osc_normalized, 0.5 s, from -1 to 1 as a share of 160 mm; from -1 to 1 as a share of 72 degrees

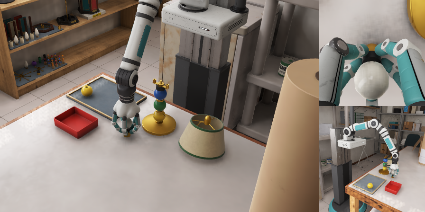R 653 92 33, 0 0 -100, 43 90 0, 26, tips 0 -22 145, 21 -7 146, 12 17 146, -12 17 146, -20 -6 146. Base. Camera 1581 910 1005, -67 -48 -57, -60 80 4

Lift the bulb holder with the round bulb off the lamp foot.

[0.000, 0.000, 0.000, 0.000, 0.000, 0.000, 0.44, 0.000, -0.070, 0.004, 0.073, -0.024, 0.007, 0.044, 0.059, 0.003, -0.049, 0.059, 0.003, -0.070, -0.022, 0.003, 0.000, 0.000, 0.000]
